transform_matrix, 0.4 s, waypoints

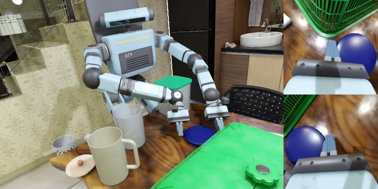R 760 -219 36, 54 -40 -74, -60 -80 0, 0. L 864 -74 36, 64 -47 -61, -59 -81 0, 0. Camera 1262 -700 539, -79 48 -39, 57 81 -13
right matrix: 0.598 -0.595 0.536 0.760 -0.442 -0.803 -0.399 -0.219 0.668 0.001 -0.744 0.036; gripper: 0.000
left matrix: 0.496 -0.592 0.636 0.864 -0.364 -0.806 -0.467 -0.074 0.789 0.000 -0.615 0.036; gripper: 0.000

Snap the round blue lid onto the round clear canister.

right matrix: 0.593 -0.596 0.542 0.765 -0.443 -0.803 -0.398 -0.212 0.673 -0.005 -0.740 0.027
left matrix: 0.495 -0.592 0.636 0.858 -0.364 -0.806 -0.467 -0.082 0.789 -0.001 -0.614 0.028
